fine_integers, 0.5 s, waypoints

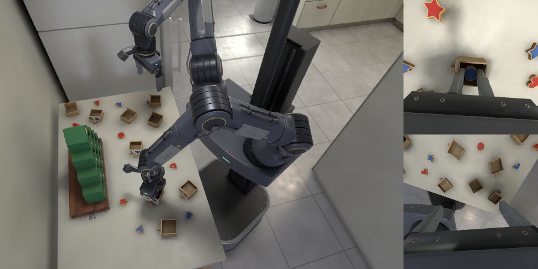R 236 -325 295, 0 0 -100, 0 -100 0, 110. L 439 -51 31, 0 0 -100, -87 -48 0, 24. Base. Camera 661 361 1012, -45 -41 -80, -73 67 7
23596,-32481,29512,-31409,-3,28,11000,43901,-5132,3120,27049,-15938,-40,2440,0,0,0

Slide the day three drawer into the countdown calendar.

23605,-32478,29513,-31419,-3,12,11000,43945,-5136,2961,27091,-15895,-10,3239,8,-6,6
